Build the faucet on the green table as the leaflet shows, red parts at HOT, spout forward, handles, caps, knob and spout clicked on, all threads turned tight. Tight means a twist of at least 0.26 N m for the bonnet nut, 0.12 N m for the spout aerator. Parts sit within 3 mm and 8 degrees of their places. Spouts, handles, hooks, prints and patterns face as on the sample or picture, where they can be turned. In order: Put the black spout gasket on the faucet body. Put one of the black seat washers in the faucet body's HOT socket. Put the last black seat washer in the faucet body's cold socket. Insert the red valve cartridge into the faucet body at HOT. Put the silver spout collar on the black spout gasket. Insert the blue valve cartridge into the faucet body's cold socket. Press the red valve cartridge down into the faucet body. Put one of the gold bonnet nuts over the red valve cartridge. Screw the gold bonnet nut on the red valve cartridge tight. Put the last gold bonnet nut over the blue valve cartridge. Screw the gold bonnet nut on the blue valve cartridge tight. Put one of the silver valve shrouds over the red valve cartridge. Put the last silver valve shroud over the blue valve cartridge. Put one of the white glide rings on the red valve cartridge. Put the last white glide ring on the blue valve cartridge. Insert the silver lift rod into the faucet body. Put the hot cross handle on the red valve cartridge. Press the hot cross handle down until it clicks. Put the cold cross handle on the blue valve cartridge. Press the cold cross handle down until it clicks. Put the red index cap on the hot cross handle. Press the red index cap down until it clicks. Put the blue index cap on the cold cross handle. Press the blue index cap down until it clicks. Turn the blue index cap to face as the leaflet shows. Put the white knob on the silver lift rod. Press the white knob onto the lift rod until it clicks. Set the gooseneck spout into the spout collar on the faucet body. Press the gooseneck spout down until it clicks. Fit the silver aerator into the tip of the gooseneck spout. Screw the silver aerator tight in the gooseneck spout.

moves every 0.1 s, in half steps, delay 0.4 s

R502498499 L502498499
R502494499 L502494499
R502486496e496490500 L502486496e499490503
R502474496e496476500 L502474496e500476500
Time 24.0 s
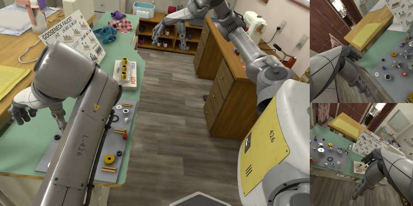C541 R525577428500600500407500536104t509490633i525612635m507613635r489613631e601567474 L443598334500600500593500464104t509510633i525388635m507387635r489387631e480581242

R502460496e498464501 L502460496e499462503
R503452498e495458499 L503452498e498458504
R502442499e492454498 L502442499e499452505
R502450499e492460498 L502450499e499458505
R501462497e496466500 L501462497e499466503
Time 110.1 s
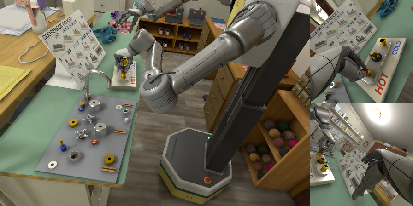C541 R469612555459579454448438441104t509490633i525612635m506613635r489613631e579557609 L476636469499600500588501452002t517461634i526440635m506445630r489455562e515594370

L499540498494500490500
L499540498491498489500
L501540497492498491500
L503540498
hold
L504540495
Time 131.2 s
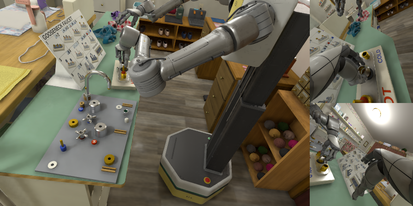C541 R469612555459579454448438441104t509490633i525612635m506613635r489613631e580557609 L474638489500600500544500410033t514475634i526426635m506426635r489453560e506587381

L502498499t500488497
Lt500488497
Lt500488497
Lt500488498
L502502499t500488498
L502506499t500488498
L502506499t500488497
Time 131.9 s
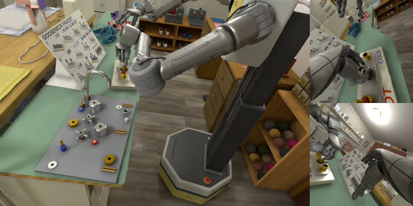C541 R469612555459579454448438441104t509490633i525612635m506613635r489613631e580557609 L474637489500600500544500410033t514475634i526426635m506426635r489453560e506586380

L503504498t500488497
L503504498t500488497
L501504497t500488498
L501502497t500488498
L501506497t500488498
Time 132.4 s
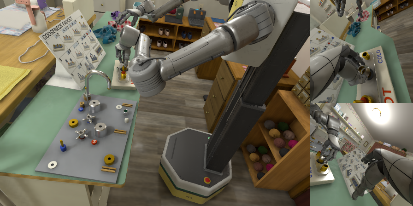C541 R469612555459579454448438441104t509490633i525612635m506613635r489613631e580557609 L474638490500600500544500410033t514475634i526426635m506426635r489453560e506586381

L501510497t500488498
L501498497t500488498
Lt500488498
Lt500488498
Lt500488498
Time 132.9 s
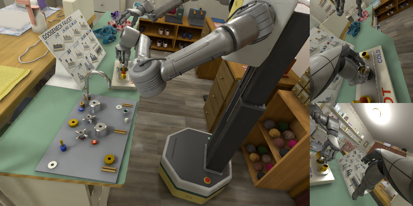C541 R469612555459579454448438441104t509490633i525612635m506613635r489613631e580557609 L474639490500600500544500410033t514475634i526426635m506426635r489453560e507587381

Lt500488498i498507499
Lt500488497
Lt500488497
L502494496t500488497
L502486496t500488497i499507498
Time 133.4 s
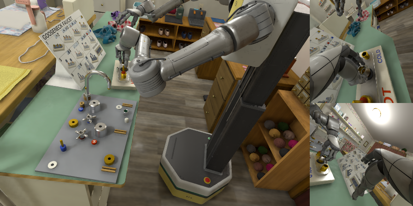C541 R469612555459579454448438441104t509490633i525612635m506613635r489613631e580557609 L474639490500600500544499410033t514475634i526426635m506426635r489453560e506587381

L502484499t500488497
Lt500488497
Lt500488498m501504499
Lt500488498
Lt500488498
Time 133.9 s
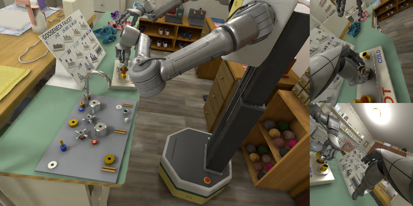C541 R469612555459579454448438441104t509490633i525612635m506613635r489613631e580557609 L474637489500600500544500410033t514475634i526426636m506426635r489453560e506586380

Lt500488498
Lt500488498
L502500496t500487497
L500502496t500487497
L500504496t500488497
L500504496t500488497
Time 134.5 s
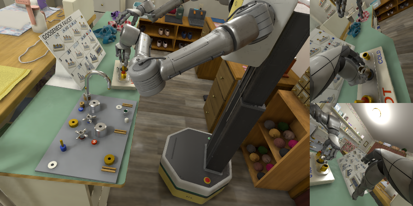C541 R469612555459579454448438441104t509490633i525612635m506613635r489613631e580557609 L474637490500600500544500410033t514475634i526426635m507426635r489453560e506586381

L502504496t500488497
L503504498t500488498
L502504499t500488498
L502504499t500488498
L501506497t500488497
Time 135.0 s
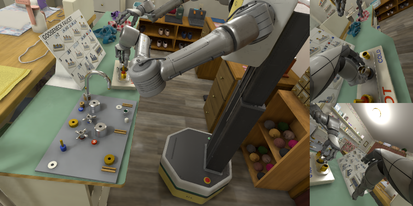C541 R469612555459579454448438441104t509490633i525612635m506613635r489613631e580557609 L474638489500600500544500410033t514475634i526426636m507426635r489453560e506586380

L501508497t500487497
L501510497t500487498
L501510497t500488498
L499510498t500487498
L499512498t501487497
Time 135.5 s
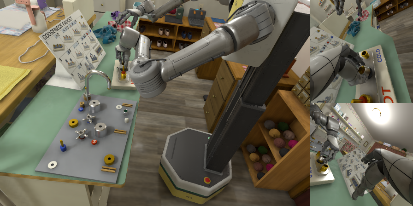C541 R469612555459579454448438441104t509490633i525612635m506613635r489613631e580557609 L474640489501600500544499410033t514475634i526426635m507426635r489453560e507587380

L501496497t501487498i499506499
Lt501487497m499503499
Lt501487497
Lt501487497
Lt501487497
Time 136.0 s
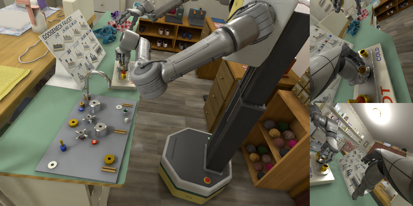C541 R469612555459579454448438441104t509490633i525612635m506613635r489613631e580557609 L474643489501600500544499410033t514476634i526426635m508426635r489453560e508589381

Lt501488497
L500494500t501488497
L500484500t501488498m500504499
L502474499t501488498
L502474499t501488498
L503478501t501488498
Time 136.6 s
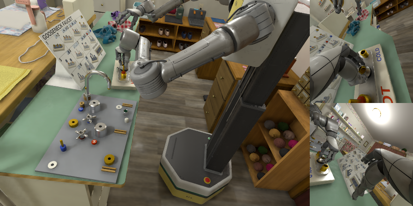C541 R469612555459579454448438441104t509490633i525612635m506613635r489613631e580557609 L474642489500600500544500410033t514475634i526426636m507426635r489453560e508589381

Lt500488497
Lt500488497i499507498
L501498497t500488497
Lt500489497
Lt500489498
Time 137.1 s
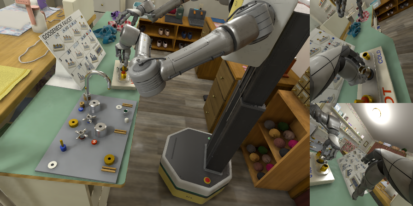C541 R469612555459579454448438441104t509490633i525612635m506613635r489613631e580557609 L474637490500600500544500410032t514475634i526426636m507427635r489453560e506586380

Lt500489498
Lt500488498
L503502501t500488498
L501506502t500488498
L501506502t500488498
L502504499t500488498
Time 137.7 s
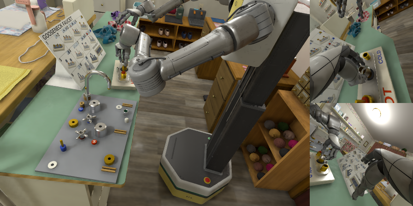C541 R469612555459579454448438441104t509490633i525612635m506613635r489613631e580557609 L474637489500600500544500410032t514475634i526426635m507427635r489453560e506586380

L502504496t500488497
L502504496t500488497
L501506497t500489497
L501508497t500489498
L501512497t500489498m500504498
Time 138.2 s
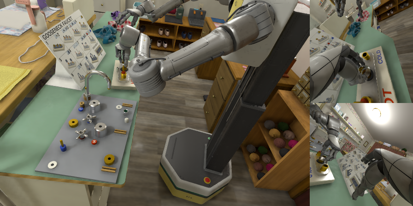C541 R469612555459579454448438441104t509490633i525612635m506613635r489613631e580557609 L474638490500600500544500410032t514474634i526426635m507426635r489453560e506587381

L501498497t500489498
Lt500488498
Lt500488498
Lt500488498
Lt500488498
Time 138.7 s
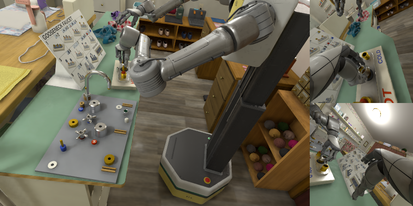C541 R469612555459579454448438441104t509490633i525612635m506613635r489613631e580557609 L474639490500600500544500410032t514475634i526426635m507426635r489453560e507587381

Lt500488497
Lt500488497m500504499
L502494496t500488497
L503486494t500488498
Lt500488498
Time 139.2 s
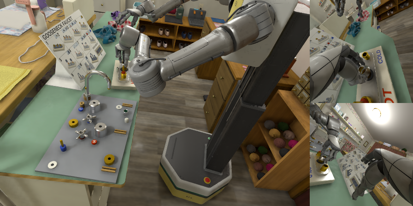C541 R469612555459579454448438441104t509490633i525612635m506613635r489613631e580557609 L474638490500600500544500410032t514475634i526426635m507426634r489453560e506587381

L502494496t500488498
Lt500488497
Lt500488497
Lt500488497
Lt500488498
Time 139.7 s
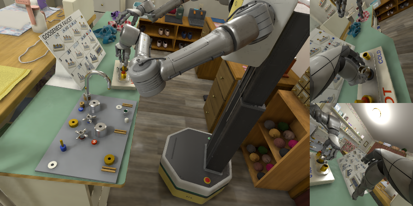C541 R469612555459579454448438441104t509490633i525612635m506613635r489613631e580557609 L474637489500600500544500410032t514475634i526426635m507426635r489453560e506586381

Lt500488498
L502498496t500488498
L504502495t500488497
L502504496t500488497
L503504498t500488497
L502504499t500488497
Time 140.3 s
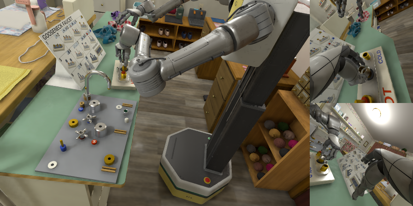C541 R469612555459579454448438441104t509490633i525612635m506613635r489613631e580557609 L474637489500600500544500410032t514475634i526426635m507426635r489453560e506586380

L501504497t500488498
L501504497t500488498
L502504496t500488498
L503506498t500488497
L502508499t500488497
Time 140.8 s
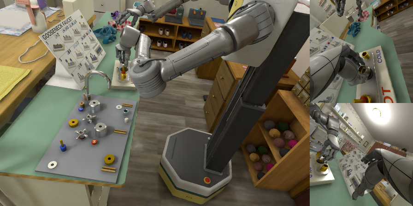C541 R469612555459579454448438441104t509490633i525612635m506613635r489613631e580557609 L474638489500600500544500410032t514475634i526426635m507426635r489453560e507587380

L502510499t500488497
L501510497t500488497m500503499
L501510497t500488497
L502510499t500488498
L502508499t500488498
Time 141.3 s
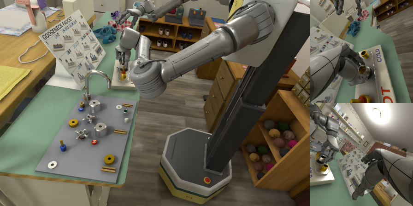C541 R469612555459579454448438441104t509490633i525612635m506613635r489613631e580557609 L475641489500600500544500410032t514475634i526426635m507426635r489453560e507589381

L502504499t500488498
Lt500487498
Lt500487498
Lt500487497
Lt500490498i499505499m500502500
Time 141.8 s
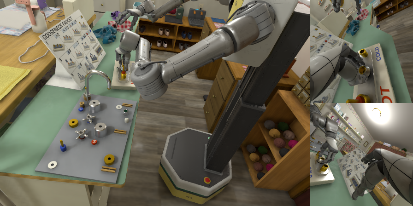C541 R469612555459579454448438441104t509490633i525612635m506613635r489613631e580557609 L474643489500600500544500410033t514475634i526426635m507427634r489453560e508590381

Lt500497500i500502500m500501500
Lt500501500i500499500m500499500
hold
Li500499500m500499500
Lt500501500i500499500m500499500
Lt500502500i500497500m500497500
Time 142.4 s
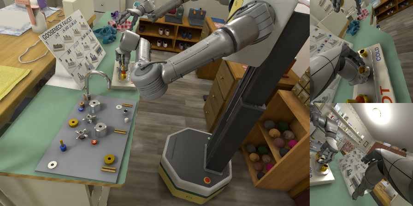C541 R469612555459579454448438441104t509490633i525612635m506613635r489613631e580557609 L474643489500600500544500410033t514476635i526426635m507427635r489453560e508590381

Lt499503500i500497500m500496500
Li500497500r500501502
Lt500500499r500502505
Lr500501506
Lt500499500m500499501r500501506
L501496497t500499500r500501505
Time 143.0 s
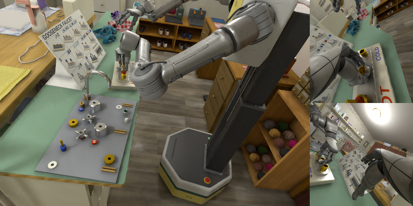C541 R469612555459579454448438441104t509490633i525612635m506613635r489613631e580557609 L474644489500600500544500410041t514480635i526422635m507422635r489453560e508590381

L502476496r500502504
L503450498
L502422499
L503406489r500500501
L509412456500498500500
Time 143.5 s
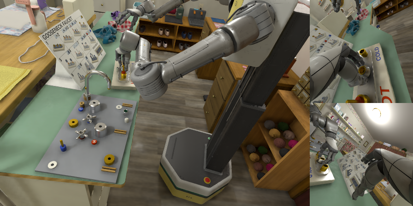C541 R469612555459579454448438441104t509490633i525612635m506613635r489613631e580557609 L474643489500600500544500410042t514479634i526421635m507420635r489455569e508590381

L516430417500494500500
L523464385500492500500
L525494368500492500500e553468384
L525508363499492498500
L525510363499490498500
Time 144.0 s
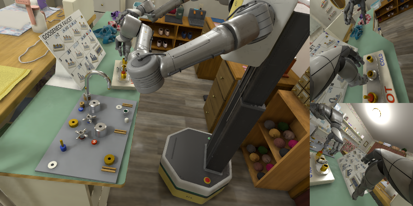C541 R469612555459579454448438441104t509490633i525612635m506613635r489613631e580557609 L476622483500600500546500411042t514478634i526421635m507420636r489457571e506578371

L520510363499490498500
L518512363499492498500
L506512363500492500500
L493512365500490500500
L478514367499490498500
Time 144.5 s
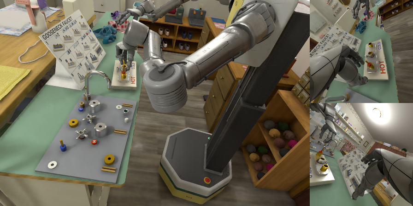C541 R469612555459579454448438441104t509490633i525612635m506613635r489613631e580557609 L482621449499600500553501415042t514478634i526421635m507420636r489457571e525568339

L467514371499490498500
L452514378498490501500
L441516382498490501500
L430516388499490498500
L421514396500490500500
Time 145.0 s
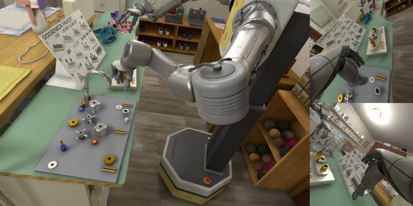C541 R469612555459579454448438441104t509490633i525612635m506613635r489613631e580557609 L480624416500600501559501419042t514478634i526421635m507420636r489457571e542551323

L415514401498490501500
L413516402498492501500
L414516404498492501500
L417514409498492501500
L429514421498492501500e454544529
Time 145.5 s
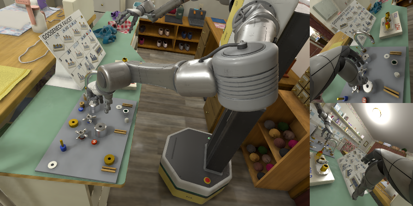C541 R469612555459579454448438441104t509490633i525612635m506613635r489613631e580557609 L463629384500600501566501425042t514478634i526421635m507420636r489457571e546541321

L443514438497494499500
L467520463497496499500
L488526486
L499518498
L503504501
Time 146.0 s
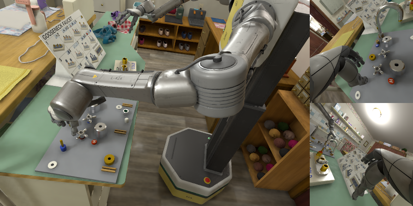C541 R469612555459579454448438441104t509490633i525612635m506613635r489613631e580557609 L440633359500600502572501431042t514478634i526421635m507420636r489457571e537550326

hold
hold
hold
hold
L502496503
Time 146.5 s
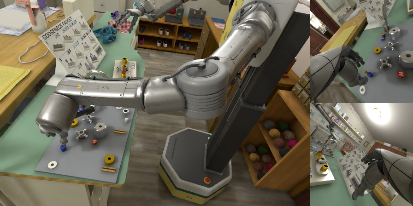C541 R469612555459579454448438441104t509490633i525612635m506613635r489613631e580556609 L435638354500600501573500432042t514478634i526421635m507420636r489457571e533556329

L503496505
hold
hold
hold
L502516499t500497500i499503500m500504500
L499536498t501496500i499505500m500505500
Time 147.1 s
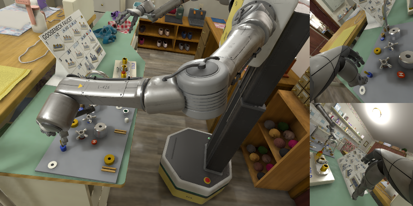C541 R469612555459579454448438441104t509490633i525612635m506613635r489613631e580557609 L435638354500600500573500432042t514478634i526421635m507420636r489457571e533556329

L500550500t501496500
L500550500t500499500i500501500
L502540499t500495499i500502499m500503499r500500499
L503526501t500499500i500501500m500501500r499500500
L504510502t500498500i500501500m500502500r500500499
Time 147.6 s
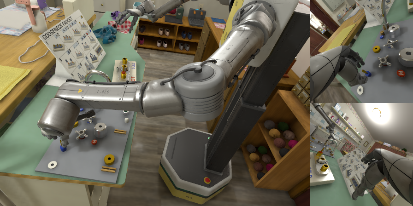C541 R469612555459579454448438441104t509490633i525612635m506613635r489613631e580557609 L434643354500600501573500432035t514475634i525425635m507424636r489457571e532559330

Lt500495499i500503500m500503499r500500498
Lt500501500i500499500m500499500r501500500
Lt500502500i500499500r500500501
Lt500502501i500500501m500501501
Lt500497501i500504500m500505500
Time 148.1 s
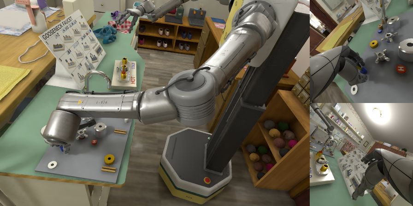C541 R469612555459579454448438441104t509490633i525612635m506613635r489613631e580556609 L434652354500600500573500432026t515470633i525428635m507429635r489457570e531565333

Li500505500m500505500
Lt501495500i500506500m500505500
Lt501495500i500505500m500505500
Lt501495500i500505500m500505500
Lt501496500i500505500m500505500
Lt500501500i500506500m500500499
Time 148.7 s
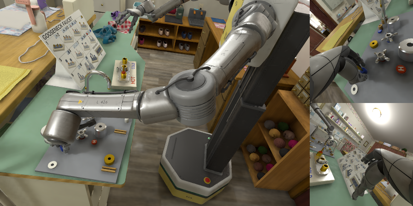C541 R469612555459579454448438441104t509490633i525612635m506613635r489613631e580557609 L434652354500600500573500432022t515470634i525431635m507431635r489457571e531565333

Lt501494498i500502499m500503498
Lt501488497i499503498m500505498r500500497
Lt501487496
Lt501489497r500500497
Lt501490497i499505498m500505498r500500497
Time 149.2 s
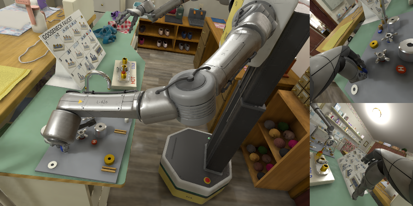C541 R469612555459579454448438441104t509490633i525612635m506613635r489613631e580557609 L434651354500600500573500432015t516467635i526437636m507436635r489457571e531565333

Lt501491497r500500497
Lt501490497r500500497
L501494502t501489497r500499497
L503476501t501489497r500499497
L503450501t501489497m499506497r500499497
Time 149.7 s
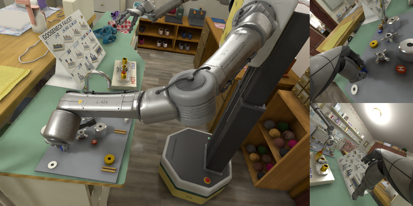C541 R469612555459579454448438441104t509490633i525612635m506613635r489613631e580557609 L434651354500600500573500432012t516465634i525436635m507436636r489456566e531565333

L503422501t501489497r500499498e504452486
L504404507t501488497e507440484
L511396531t501487496i499506498r500498499e513436483
L516400560500502500500t501486496
L524418590t501486496m500506498
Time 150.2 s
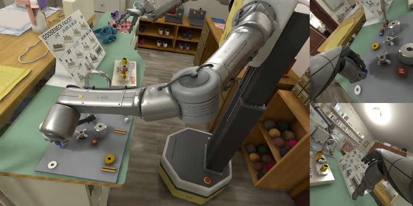C541 R469612555459579454448438441104t509490633i525612635m506613635r489613631e580557609 L434645354500600500573500432012t516465634i525436635m506436635r489455562e532562331

L530440612500502500500t501487496
L534452622t501487496i499507498
L532452623502502499500t501487496m500507497
L531452621t501487496
L531454621502502499500t501487496
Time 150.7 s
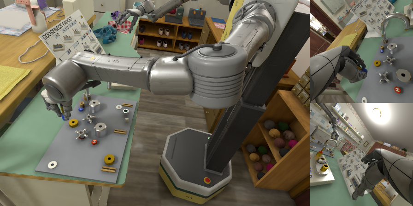C541 R469612555459579454448438441104t509490633i525612635m506613635r489613631e580556609 L438621369499600500573500431012t516464634i526436635m506436635r489453560e536545327

L535458623503504501500t500487496e465508523
L533462624t500487496
L534470626500502500500t500487496
L534478626500502500500t500487496
L533486629502504499500t500487496
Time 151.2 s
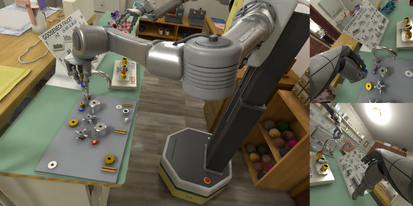C541 R469612555459579454448438441104t509490633i525612635m506613635r489613631e580556609 L446608402500600500571500430012t516464634i526436635m506437635r489453560e533542329

L534494626t500487496
L534502626t500487496
L535508628501502502500t500487496e437542587
L534518626501504502500t500487496
L533524624t500487496
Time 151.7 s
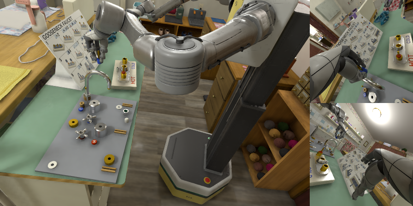C541 R469612555459579454448438441104t509490633i525612635m506613635r489613631e580557609 L455602436500600500569500428012t516464634i526436635m506437635r489453560e520549340

L533528624502502499500t500487496
L532530623t500487496
L532530623501502502500t500487496
L534534622501504502500t500487496
L532542611t500487496e488538606
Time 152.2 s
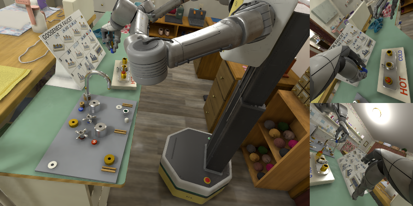C541 R469612555459579454448438441104t509490633i525612635m506613635r489613631e580557609 L463607471500600500568500427012t516464634i526436635m506437635r489453560e505562363

L526554596t500487496e499540593
L518568559t500487496e509544559
L508574521t500487496
L502562499t500487496
L501542495t500487496
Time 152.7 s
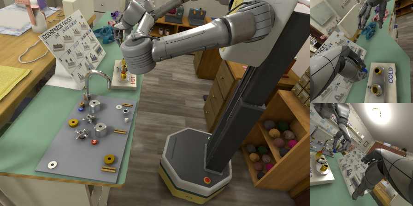C541 R469612555459579454448438441104t509490633i525612635m506613635r489613631e580556609 L472619506500600500567500425011t516464634i526436635m506437635r489453560e498575398

L500522496t500487496m500505498
Lt500487496
Lt500487496i498508497
Lt500487496
Lt500487496
